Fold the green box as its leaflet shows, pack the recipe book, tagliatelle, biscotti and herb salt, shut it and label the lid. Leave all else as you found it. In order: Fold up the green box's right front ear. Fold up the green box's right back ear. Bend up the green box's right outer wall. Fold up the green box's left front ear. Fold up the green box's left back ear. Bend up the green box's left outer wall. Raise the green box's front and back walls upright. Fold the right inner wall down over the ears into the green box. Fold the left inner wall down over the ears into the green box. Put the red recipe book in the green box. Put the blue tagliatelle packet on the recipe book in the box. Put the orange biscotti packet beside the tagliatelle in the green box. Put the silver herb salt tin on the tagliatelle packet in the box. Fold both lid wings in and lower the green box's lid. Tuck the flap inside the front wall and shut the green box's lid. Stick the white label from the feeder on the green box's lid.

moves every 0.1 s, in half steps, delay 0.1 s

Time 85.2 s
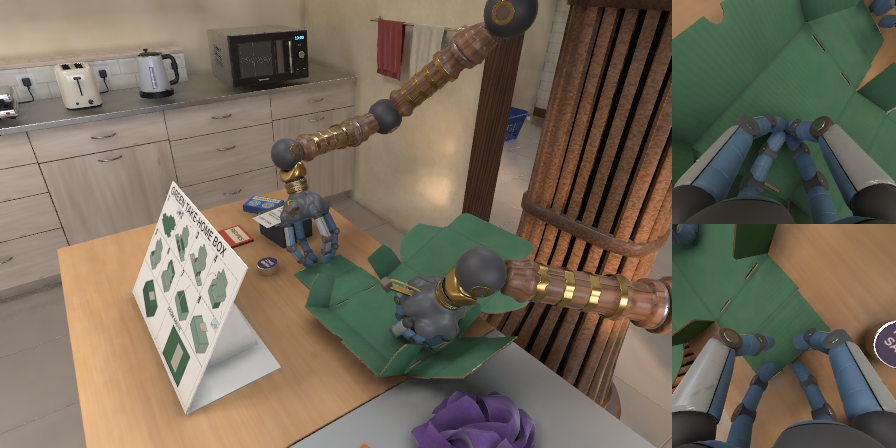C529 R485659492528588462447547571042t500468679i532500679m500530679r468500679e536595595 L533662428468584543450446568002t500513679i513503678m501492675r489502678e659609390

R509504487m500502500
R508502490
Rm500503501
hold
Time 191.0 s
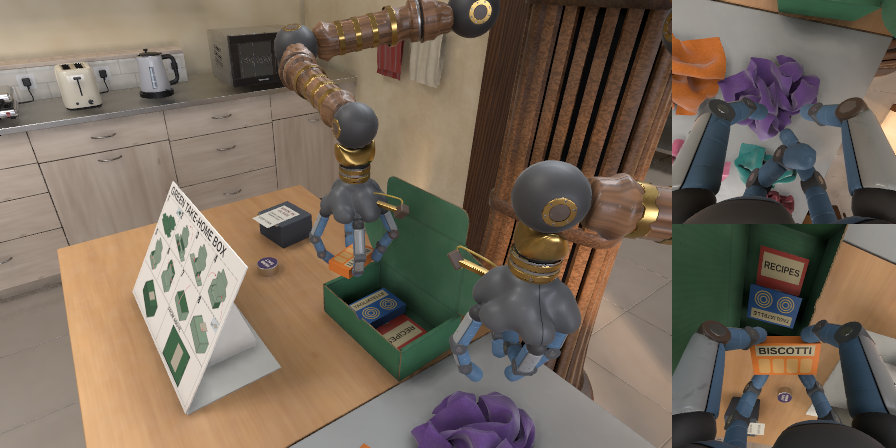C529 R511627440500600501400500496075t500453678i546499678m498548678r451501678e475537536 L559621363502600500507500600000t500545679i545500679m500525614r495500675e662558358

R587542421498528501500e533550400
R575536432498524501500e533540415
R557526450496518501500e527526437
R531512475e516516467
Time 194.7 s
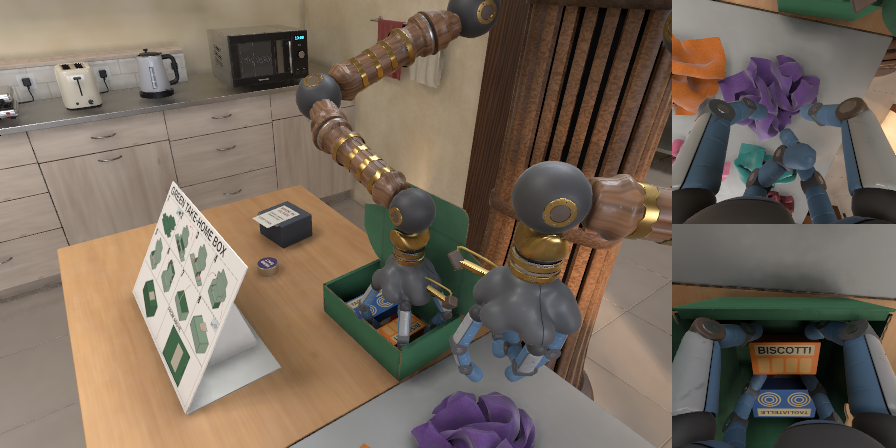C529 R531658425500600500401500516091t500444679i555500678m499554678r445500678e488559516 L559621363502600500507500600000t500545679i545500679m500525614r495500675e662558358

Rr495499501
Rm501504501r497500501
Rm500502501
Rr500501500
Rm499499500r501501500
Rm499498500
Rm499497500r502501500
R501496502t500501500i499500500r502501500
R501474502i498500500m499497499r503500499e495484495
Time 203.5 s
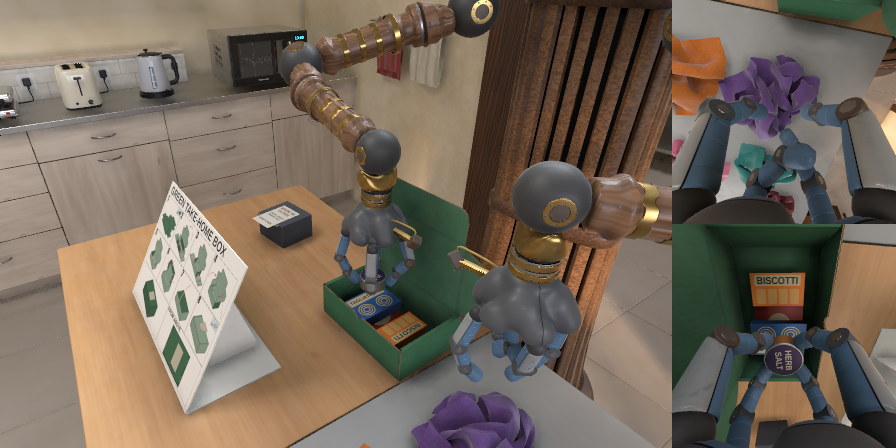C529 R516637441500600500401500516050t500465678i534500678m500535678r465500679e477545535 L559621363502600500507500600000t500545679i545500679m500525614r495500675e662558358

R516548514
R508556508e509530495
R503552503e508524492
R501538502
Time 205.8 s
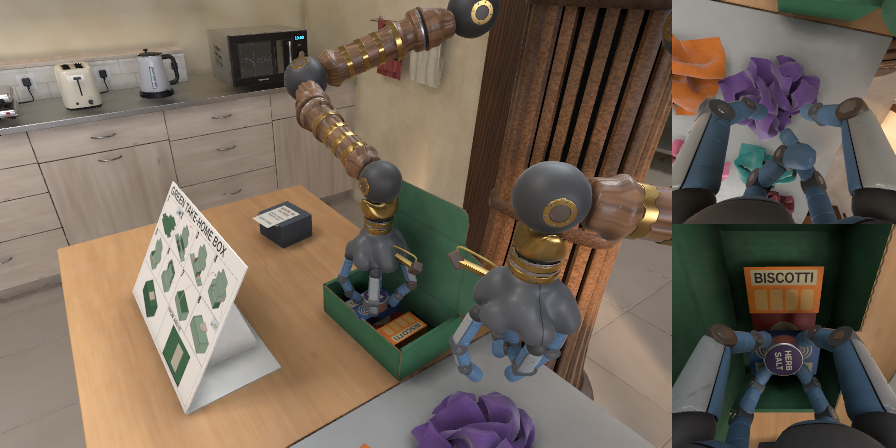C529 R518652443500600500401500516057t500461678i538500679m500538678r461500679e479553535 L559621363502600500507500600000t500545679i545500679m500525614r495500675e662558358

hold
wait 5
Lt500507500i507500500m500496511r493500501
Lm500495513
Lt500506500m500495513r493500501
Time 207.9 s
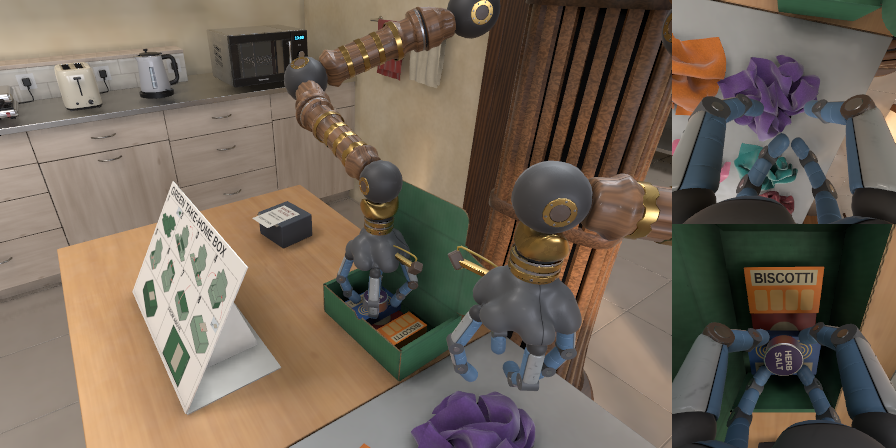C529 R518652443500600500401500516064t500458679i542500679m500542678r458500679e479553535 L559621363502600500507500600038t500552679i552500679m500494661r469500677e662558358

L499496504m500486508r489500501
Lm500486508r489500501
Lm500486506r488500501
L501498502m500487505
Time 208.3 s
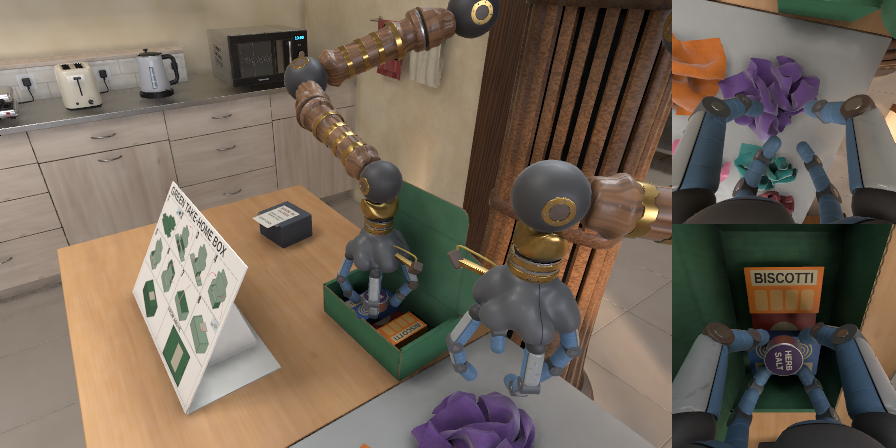C529 R518652443500600500401500516064t500458679i542500679m500542678r458500679e479553535 L559621363502600500507500600054t500552679i552500679m500479672r456500678e662558358

Lm500488503
R501484502t500494500i506500500m500507500r494500500 L513502517510502508500m500478504r499500500
R501460502t500490500i509500500m500510500r490500500 L532508543528504521500
R492438500e489468505 L552510563542504532500
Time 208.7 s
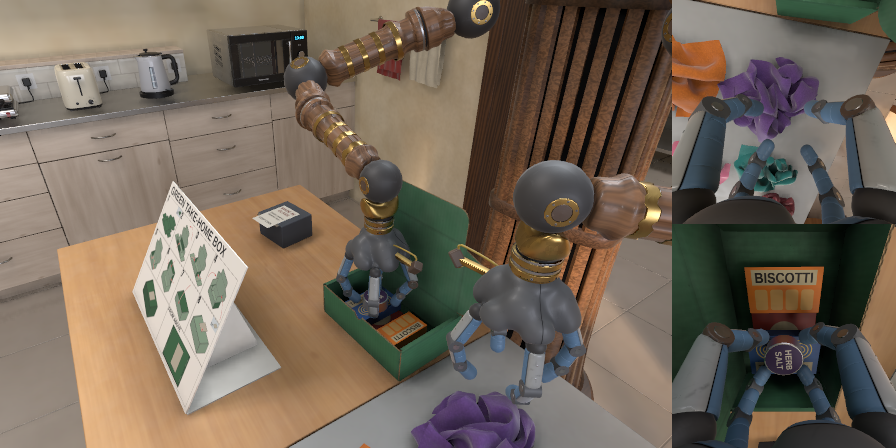C529 R518651443500600500401500516066t500457679i543500679m500543678r457500679e479552535 L559621365499600503507497600070t500552679i552500679m500462677r448500679e664559358

R476426494498500499500e486458510 L559512573547506537500
R457432509490500492500t500499500e481448544 L557514574550506539500
R445458550479500485500e474432606 L550514570547504535500
R438478585472500481500e481420646 L545514569544504534500m500499500e576584598
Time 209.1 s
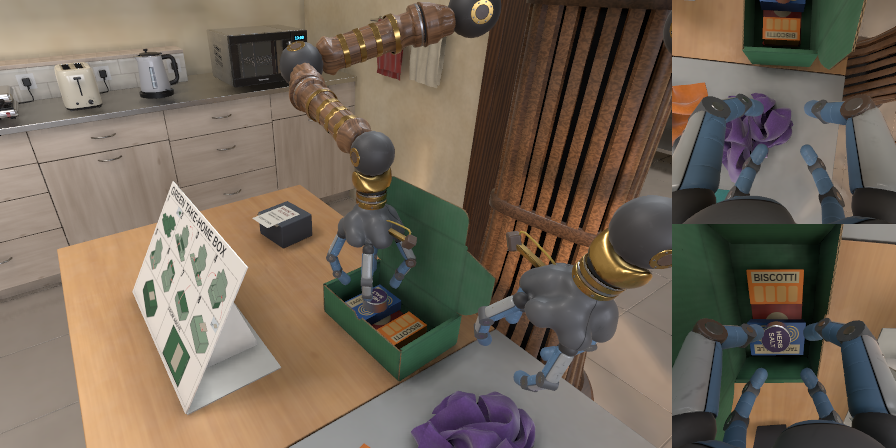C529 R511635443504600494401504515084t500448679i551500679m500551679r448500679e474538548 L571624383471587539518465592084t500552679i552500679m500449679r448500679e694584379

R438484601467500478500e496418663 L546514573545506536500e576558590
R439484605465498476500e512422662 L550514572545506536500e580528574
R444486600467498476500e526446650 L549516559540504533500e563522566
R449488590469500477500e543500646 L539514546532502527500e538532564
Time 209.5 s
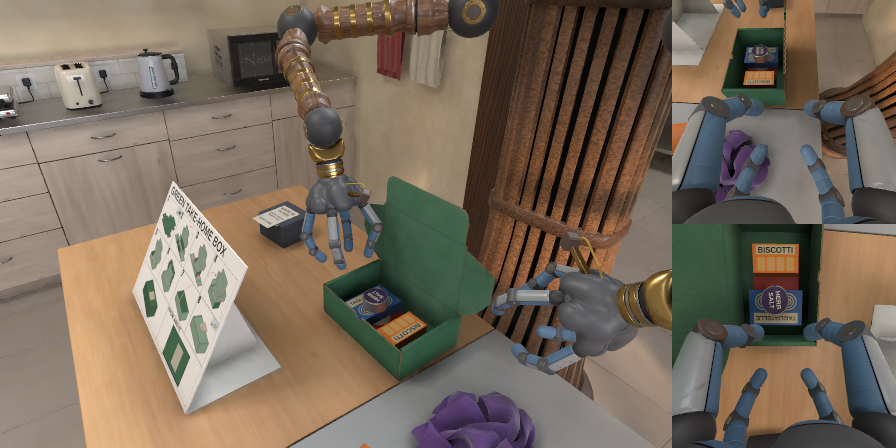C529 R499632461518595474403521512084t500448679i551500679m500552679r448500679e474525575 L579626397453563562531447578084t500552679i552500679m500448679r448500679e708593394

R454490585470500479500e559554646 L531512539528502521500
R480494590465500476500e575570642 L520508528518502514500
R515496595459500472500e588564636 L508502514507502504500
R541498593457500472500e596566621
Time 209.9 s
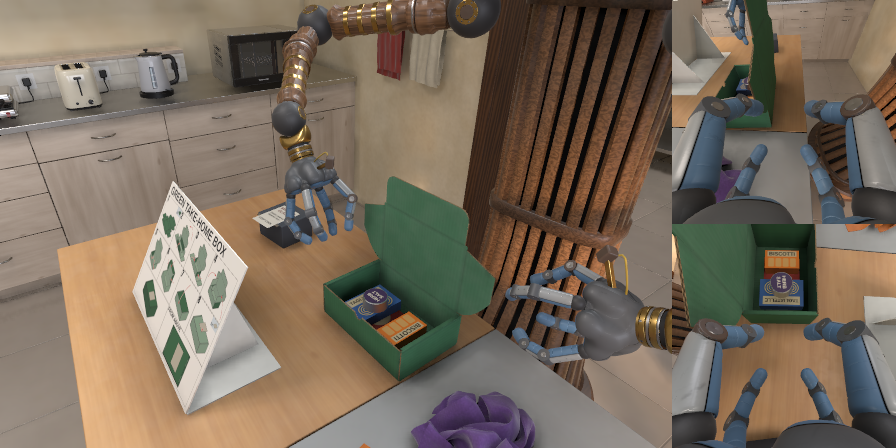C529 R491629480533581452408540504084t500448679i551500679m500552679r448500679e486530608 L585628406444541572542439567084t500552679i552500679m500448679r448500679e714599409

R574500577458498474500e607582606
R597502561460498475500e603580582
R595502547467498478500e596572564
R580502535475498482500e584566544
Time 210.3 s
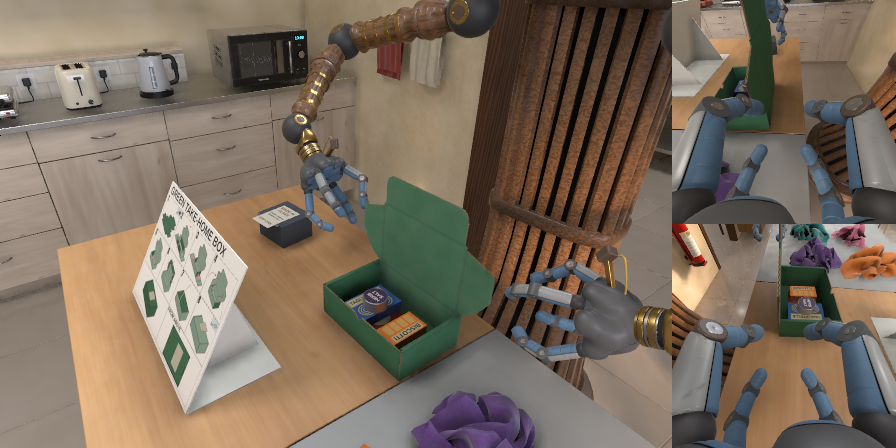C529 R505628497547554431418556488084t500448679i551500679m500552679r448500679e508545633 L585628407445541573542438566084t500552679i552500679m500448679r448500679e714600408

R548502518484498488500
R518502506
hold
hold
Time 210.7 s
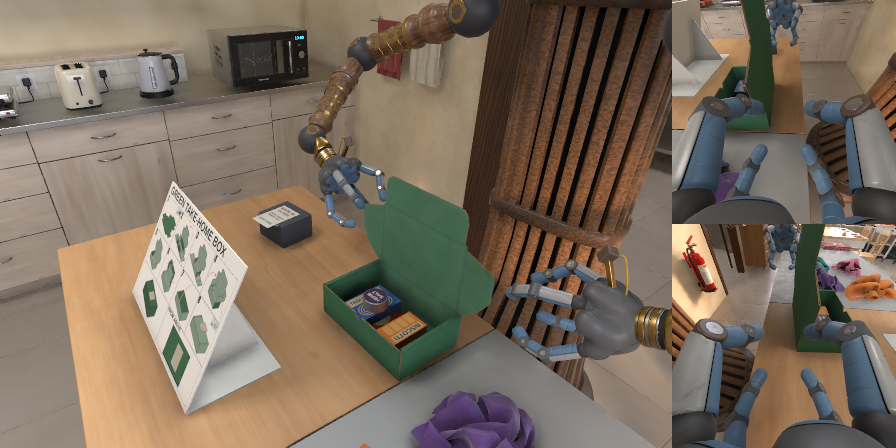C529 R516628502552541425423561481084t500448679i551500679m500552679r448500679e521555640 L585628407445541573542438566084t500552679i552500679m500448679r448500679e714599408

hold
hold
R504498501 L504498501
R504498501
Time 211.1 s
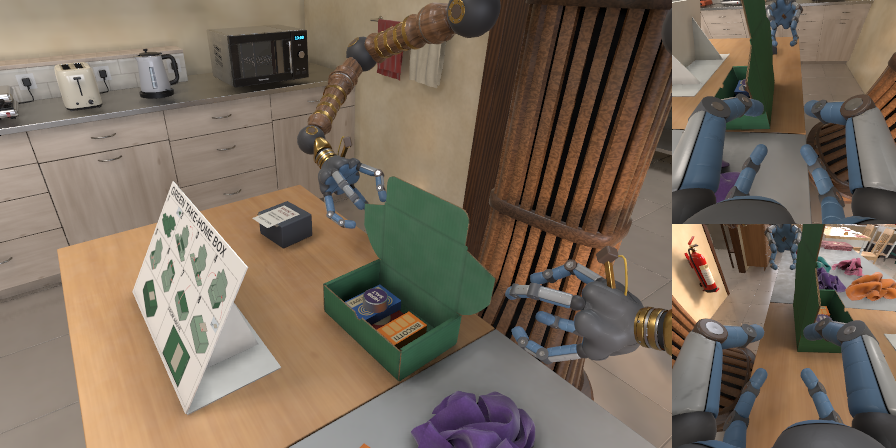C529 R516628502552541425424562480084t500448679i551500679m500552679r448500679e520555639 L585628406445541573542438566084t500552679i552500679m500448679r448500679e714599408

R504498501 L504500499
hold
hold
hold
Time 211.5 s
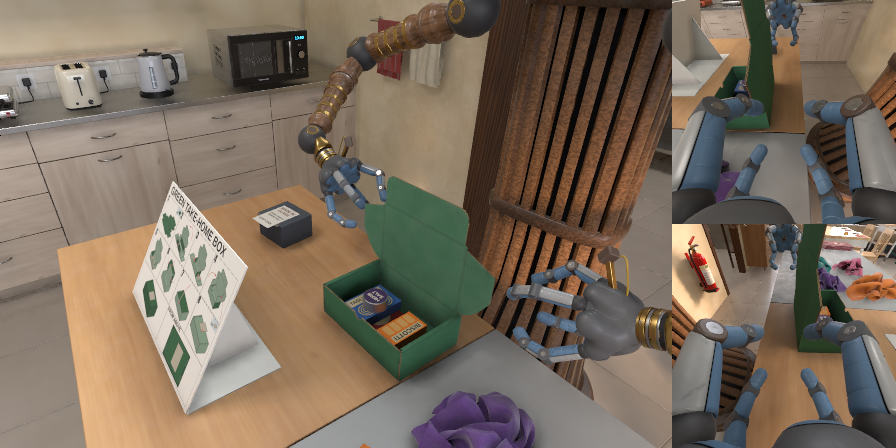C529 R516628502552541425424562480084t500448679i551500679m500552679r448500679e520554639 L586628406445541573542438566084t500552679i552500679m500448679r448500679e714599408

R514498482502500499500 L489498520499500498500
R524498465503500497500 L476496533501500496500e495492483
R518496466505500497500 L474496528500500494500e495480466
R504496476507500496500 L480496510500500492500e492476461
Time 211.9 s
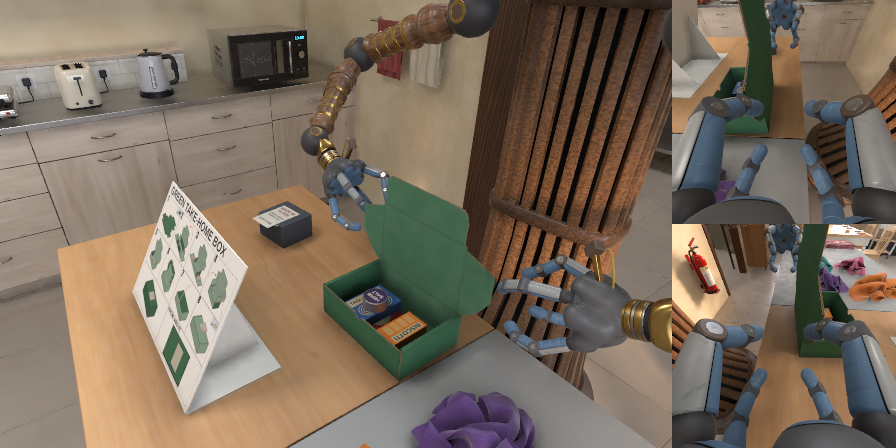C529 R519628497553541426425563481084t500448679i551500679m500552679r448500679e518555637 L582628411446542573541437566084t500552679i552500679m500448679r448500679e713599407

R491494482509500495500 L481494497501500489500e483480459
R481492484513500494500 L478492487500500485500
R476492479516498498500 L473494484498500484500
R472494474518498499500i502501500 L469494483493500483500
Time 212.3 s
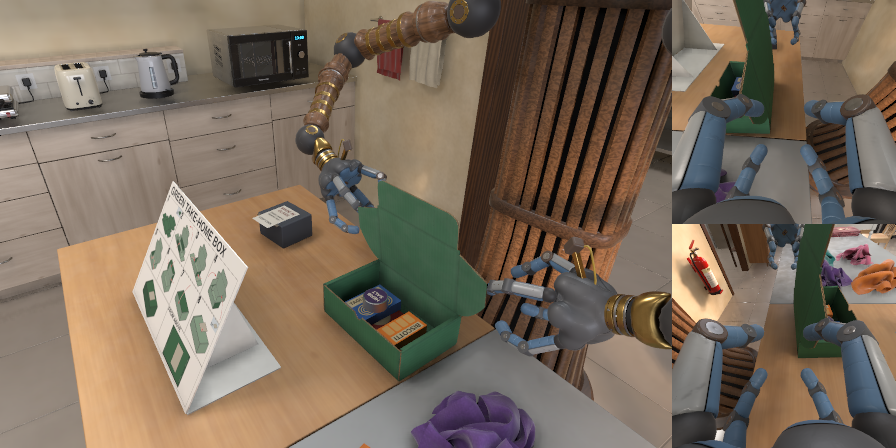C529 R516627493555546430427567487084t500448679i550500679m500552679r448500679e510550632 L577627409451547573535433566084t500552679i551500679m500448679r448500679e710594397

R475496467519498503500e430442446 L461496486490500484500
R479494460519498507500 L455496493488502485500i502501500
R487496452517500508500 L452498505488500487500
R496498447516506506500i503498501 L452500515489494489500i503503501
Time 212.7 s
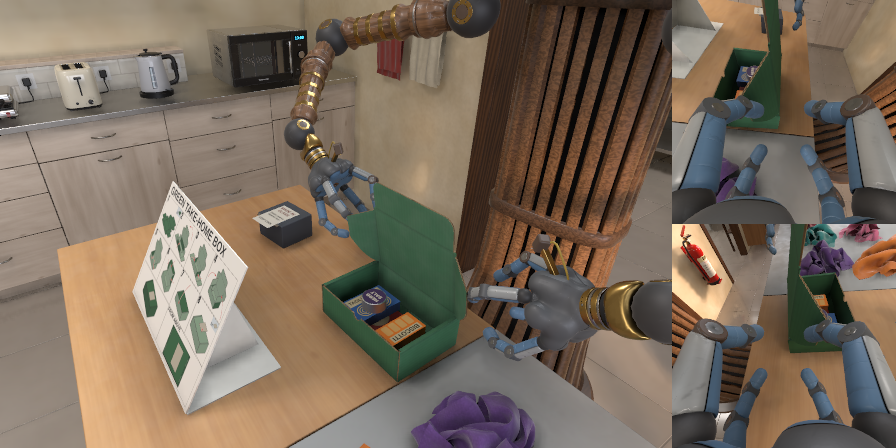C529 R510626485553557437425566496084t500448679i550502678m500552679r448500679e496539621 L568626406457557570526434570084t500552679i550499678m500448679r448500679e700588386

R508500452513516503500i503498501 L459500523493484489500
R518500458511526501500i503498501 L469500531495474491500
R524498465508534500500 L478500535496466493500e517510516
R525498471506536500500 L482500534498462494500e522512521
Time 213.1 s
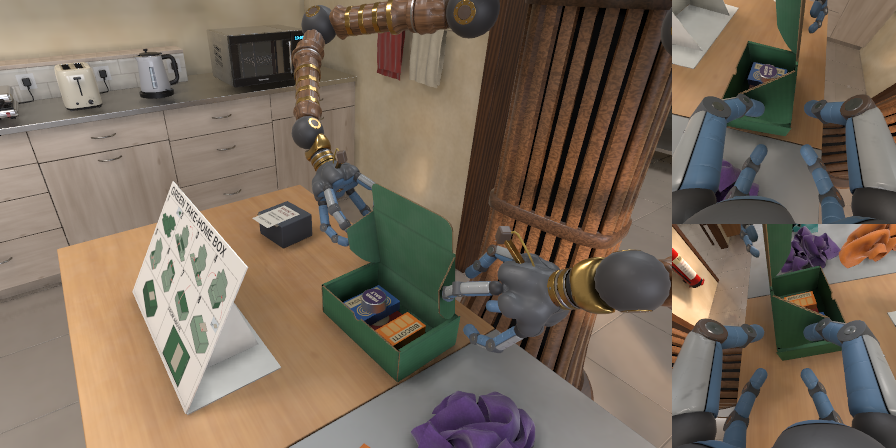C529 R512627474541564435426565517084t500448679i551500679m500552679r448500679e485525608 L558627411451564559506435576084t500552679i551500679m500448679r448500679e696588383

R524500473508536500500 L483500529498464494500
R515502471512532497500 L479502522499468490500i503501501
R491508473522516490500 L473508499502484477500e447518495
R469516477535500483500i503499501 L470516479506500461500i504501501e397518480
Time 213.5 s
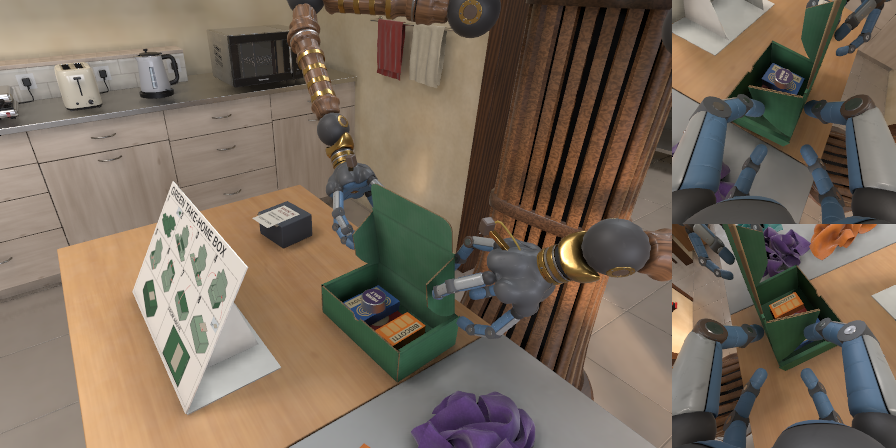C529 R514628468529570434434564539084t500448679i552500679m500552679r448500679e477505586 L553628414446570548483436575085t500552679i551500679m500448679r448500679e694591386

R459522480540492479500 L468524471505506455500t500499500e374512471
R459526480541490483500e481512422 L466528472503510456500e372502472
R464530481539492490500e483522422 L471532475497508459500e383480465
R467532484536494497500t500501500i501498500e487516419 L475532478490506463500t500498500i501501500
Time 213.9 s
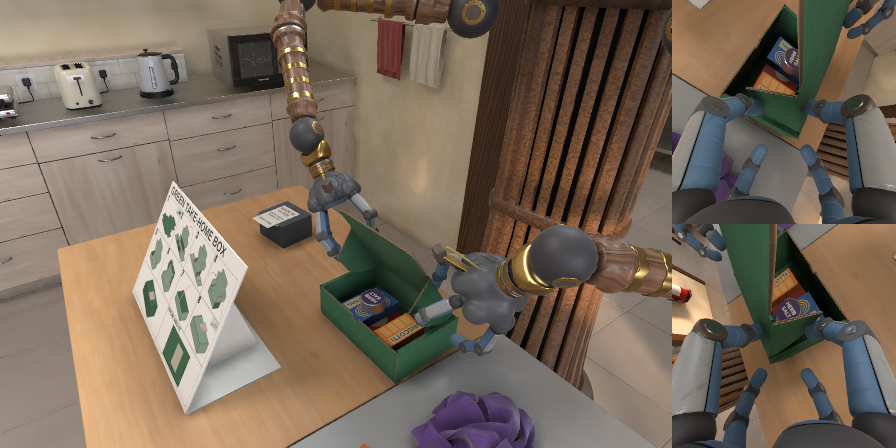C529 R507633465541580456440560553085t500447679i553500679m500552679r448500679e474504574 L547633408471580553468440573085t500553679i553500679m500448679r448500679e674593381

R480522493533506508500e494478415 L487520483480494472500
R488508501528518521500t500502500i500498499e504428406 L499506488471482483500t500497500
R493502504522520527500i499499499e513412399 L504502491468478490500i499499499
R494504502519520526500i498501499e520422389 L502506491469480494500t500497499i498499499
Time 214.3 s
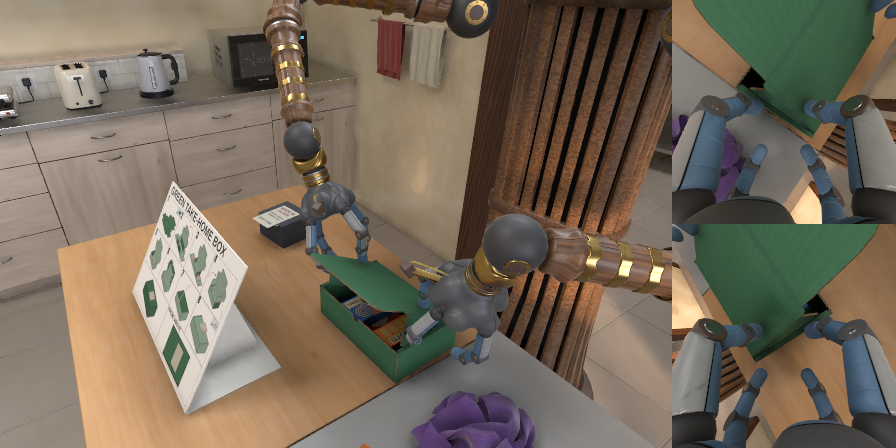C529 R502638464531591473440541569085t500447679i553499679m500552679r448500679e473499556 L545638404484591538453459578085t500552679i554501679m500448679r448500679e661585374

R494508500516516521500t500503499i499501500e521444401 L498508492476486494500
Re514474443 Li499500500
L498502501496498499500
hold
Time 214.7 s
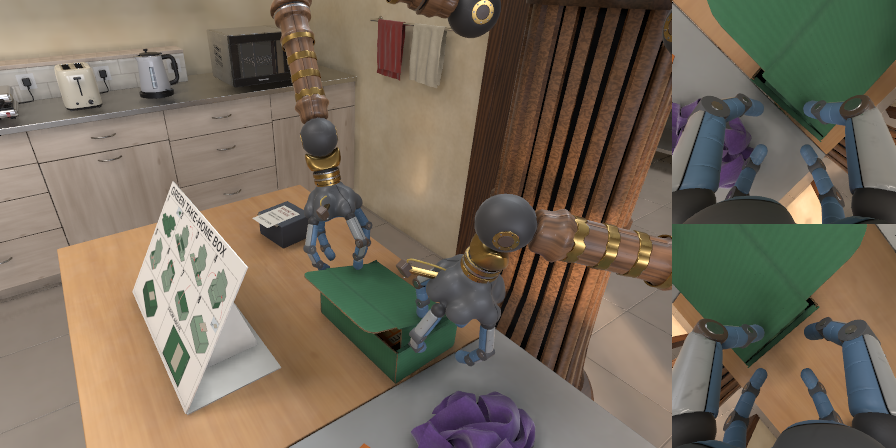C529 R500639464518596478442528577083t500449678i552500679m500552679r448500679e477486538 L545639402485596524445472578083t500551679i552500679m500448679r448500679e659583372

Rt500501500
R501490510497496503500t500504500i496500500m500496500r504500500e495506522 L510490497501504504500t500505500i504500500m500495500r495500500
R495472528487486506500t500509500i490500500m500491500r510500500e489508584 L526470483502516514500t500513500i510500500m500490500r490500500
R486456539481476507500t500511500i488500500m500489500r512500500e487518632 L539454481495528526500t500514500i512500500m500489499r489500500
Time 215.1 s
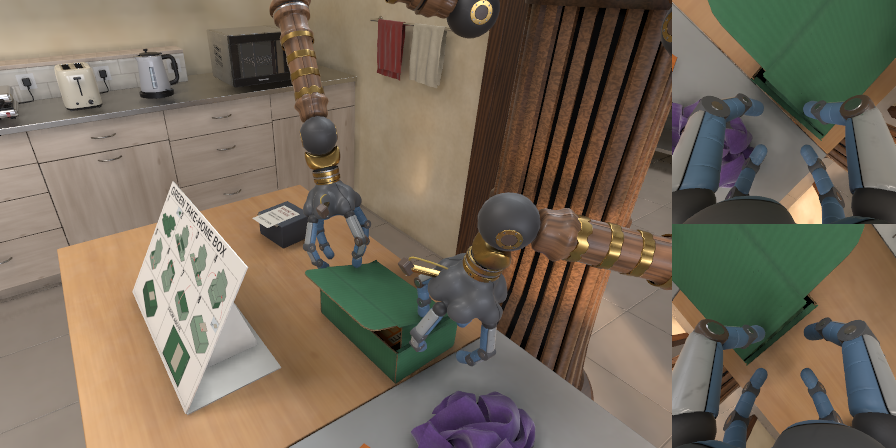C529 R500638465517596476440529574079t500451678i551500679m500550679r450500679e477485539 L546638402483595524448470580087t500553678i553500679m500446679r446500679e660583372

R472444536480470511500t500511500i488500500m500489500r512500500e493528645 L538452504480536534500t500509500
R459444515485468514500t500502500i496500499m500497499r504500499e497542623 L531464531466536536500m500496500
R443452482495468514500t500510496i485500494m500485494r516500494e495550568 L519482555455532533500
R434458455504470514500t500502500i497500500m500497500r503500500 L510494568450526530500e516494498
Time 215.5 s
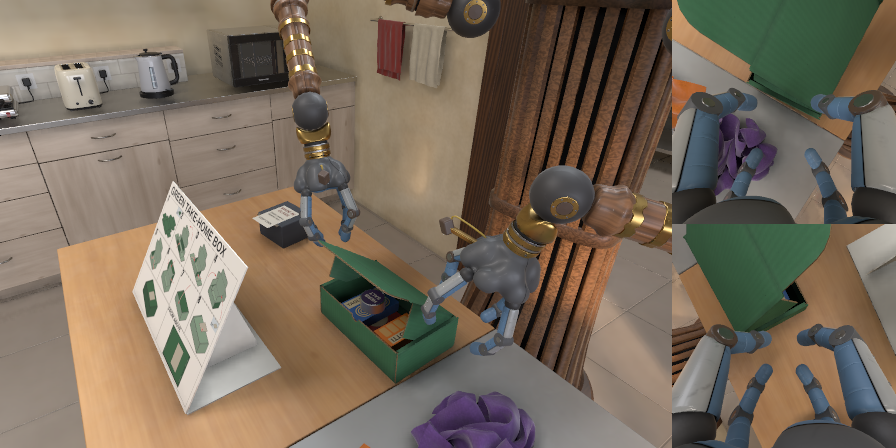C529 R492626470515594469422531555059t500461678i539500678m500540678r461500678e476488567 L553629404464592512478479595108t500564678i564500679m500437679r437500679e677582372

R436462447506472513500t500506499i492500498m500492498r508500498 L504498569449524526500e495494495
R441464449506474513500t500513495i482500492m500482493r518500492 L505498567450522524500e480508503
R443462455506474513500t500498501i503500501m500503501r498500501 L501498572451520519500e455522510
R440456454507472513500t500505498i492500497m500492497r508500497 L489502584450516515500e413534517
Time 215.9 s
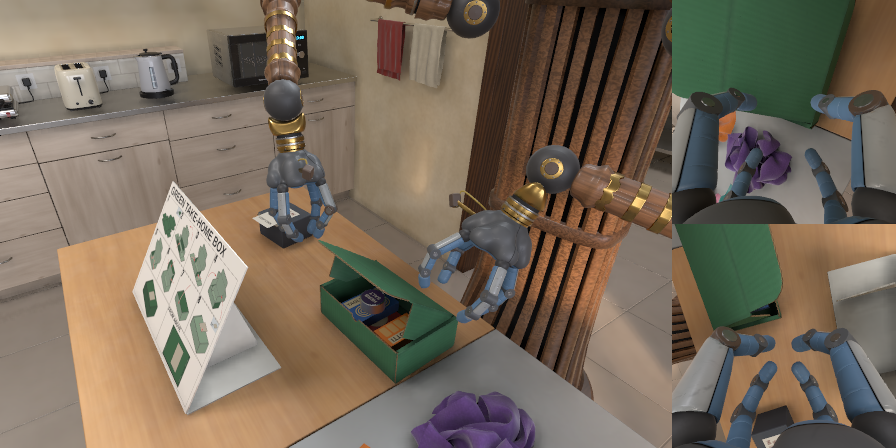C529 R476617458512597477408519535031t500473674i523500672m500524673r477500673e475491562 L552628420446582483498520598108t500564678i564500679m500436679r437500679e675584373

R438456452507472513500t500491504i512500506m500512506r487500506 L474508588455510510500e380546530
R441464456507474511500 L456516582469502500500e368558550
R453472465505478509500t500494503 L445520575482498494500e375558566
R478484481 L447520566488496493500e394550569
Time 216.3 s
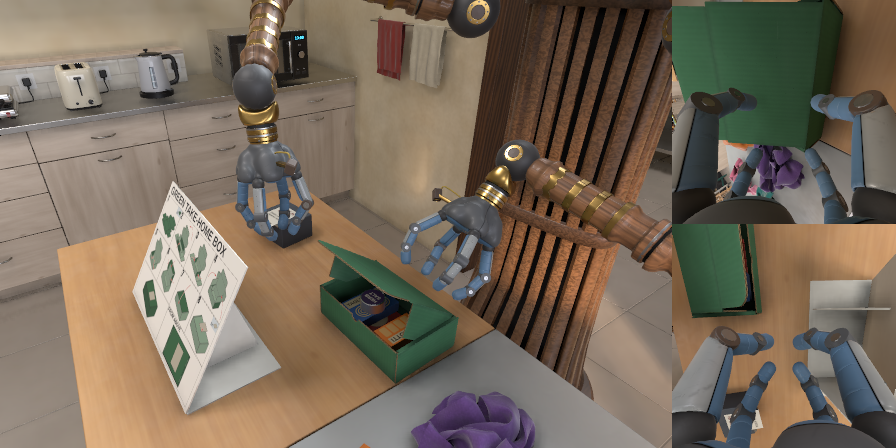C529 R464610449509598483402512518048t500466678i533500678m500534678r467500678e474492553 L545631436443575466502542591108t500564678i564500679m500436679r437500679e655592379

R497494497501498504500 L460514552490496494500e422536558
L483506529e461516531
hold
hold
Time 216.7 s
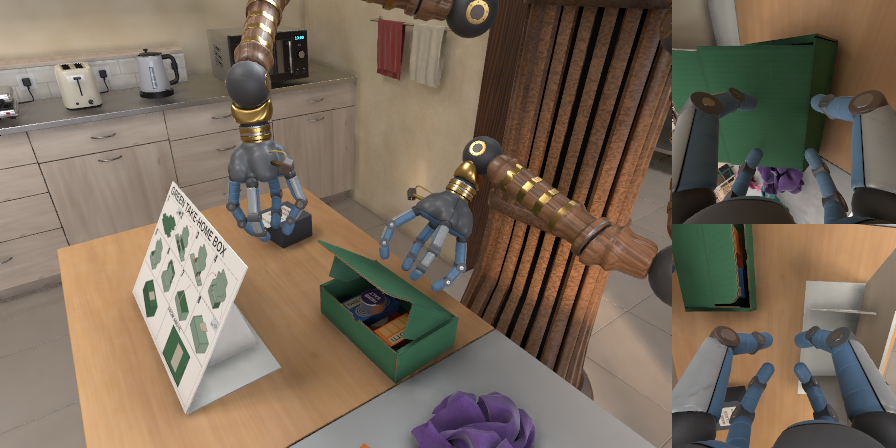C529 R462609448507598484402510515051t500464679i535500678m500536679r465500678e475491551 L537633445446575461502547588108t500564678i564500679m500436679r437500679e637600391

hold
hold
hold
R502498499 L500500500
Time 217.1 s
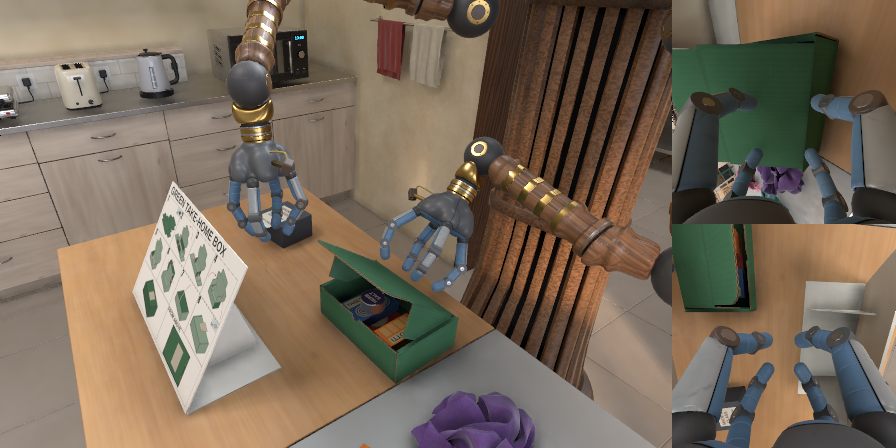C529 R462609447507598484402510515051t500464679i535500678m500536679r465500678e475491551 L537633444446575461502547588108t500564678i564500679m500436679r437500679e637600391

hold
hold
R525498471512500499500 L502514499496500507500
R549498442522500498500 L501528498491500513500
